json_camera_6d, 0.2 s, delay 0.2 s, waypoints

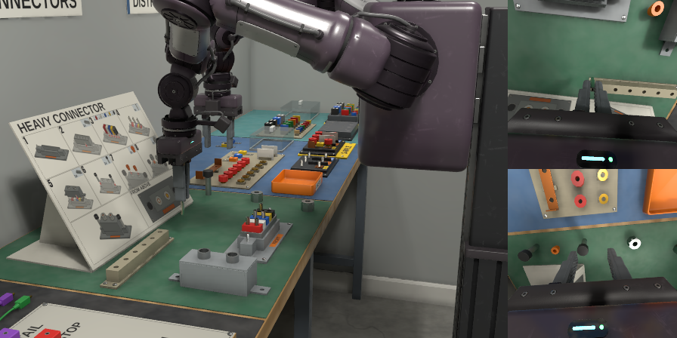R -87 -65 1510, 0 97 26, 96 7 -28, 47. L -142 49 1201, 0 96 26, -29 25 -92, 7. Base. Camera 464, 0 -97 -26
{"right": {"position": [-0.087, -0.065, 1.510], "rotation": [0.293, -0.249, 0.923, 0.956, 0.075, -0.283], "gripper": 0.047}, "left": {"position": [-0.142, 0.049, 1.201], "rotation": [0.957, 0.076, -0.280, -0.290, 0.254, -0.923], "gripper": 0.007}, "base": [0.000, 0.000, 0.000]}

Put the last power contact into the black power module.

{"right": {"position": [-0.088, -0.065, 1.510], "rotation": [0.292, -0.252, 0.922, 0.956, 0.068, -0.285], "gripper": 0.047}, "left": {"position": [-0.090, 0.030, 1.210], "rotation": [0.958, 0.071, -0.278, -0.287, 0.252, -0.924], "gripper": 0.000}, "base": [0.000, 0.000, 0.000]}
